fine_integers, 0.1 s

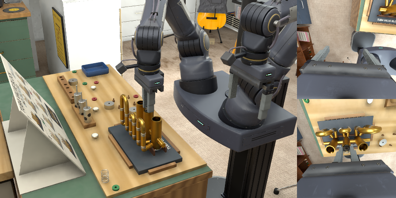R 423 115 1018, 0 0 -100, 0 -100 0, 22. L 266 377 1124, 0 0 -100, 0 -100 0, 110. Base. Camera 856 996 1583, -39 -79 -48, -90 44 1
42325,11531,101790,-31411,-10,-31,2165,26582,37680,112372,31406,2,-32,11000,0,0,0

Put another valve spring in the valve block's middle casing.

42343,11579,101816,-31409,-12,-27,3686,27427,37380,112083,31413,1,-17,11000,2,0,0
